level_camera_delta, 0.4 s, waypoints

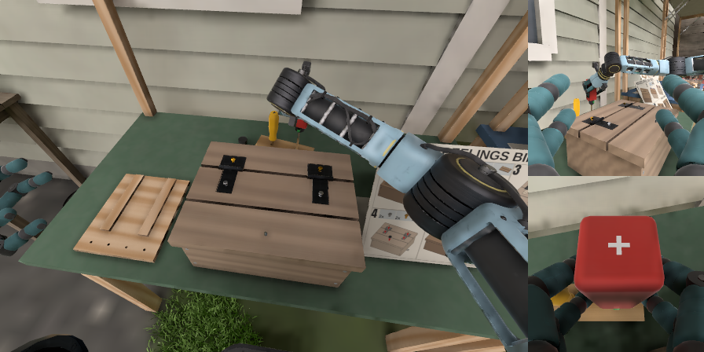R 108 371 562, 27 65 71, 94 0 -35, 35, tips 19 -25 130, 19 27 131, -19 26 131, -19 -25 131. L -339 269 195, 85 -30 43, 45 0 -89, 80, tips 19 48 131, 19 -48 131, -19 -48 131, -19 48 131. Base. Head 8 49. Camera 582, 0 76 65, 100 0 0

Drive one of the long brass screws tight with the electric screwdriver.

R503424480495472500485t500522491i500464483m500464484r500534485 L500500500500500500501t500500500i500500501m500499501r500501500 B500500500
